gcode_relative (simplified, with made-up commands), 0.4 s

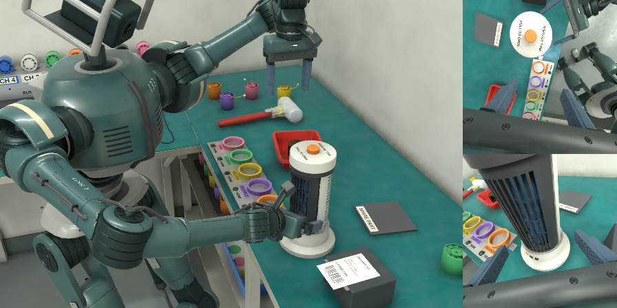R 437 173 125, 0 88 -47, 100 0 0, 110. L 354 264 403, 0 -1 -100, -65 -76 1, 71. Base. Camera 867 -685 871, -50 70 -52, 82 57 -2

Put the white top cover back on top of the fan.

T1 G91 G1 X-0.2 Y-62.5 Z40.1 A0.1 B0.4 C-0.2 S110.0
T2 G91 G1 X-38.1 Y8.3 Z39.6 A0.1 B0.1 C0.0 S109.7
